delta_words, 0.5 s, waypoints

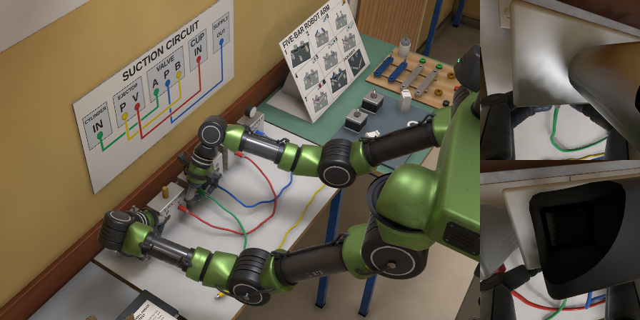R -107 1340 1233, 4 99 16, 61 -15 77, 19, tips 0 -19 130, 12 17 130, -12 17 131. L -234 1340 1051, 10 96 24, 52 -26 81, 20, tips 0 19 130, 12 -18 131, -12 -18 131. Base. Camera 1384, 0 70 72, 100 0 0

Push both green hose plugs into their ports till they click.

R right 2 down 4 away 1 tipaway 2 tipleft 2t500501500i500500500m500500500 L down 2 near 1 tipaway 2 ccw 2 tipleft 2 close 1t500500499i500501500m500500500 B500500500
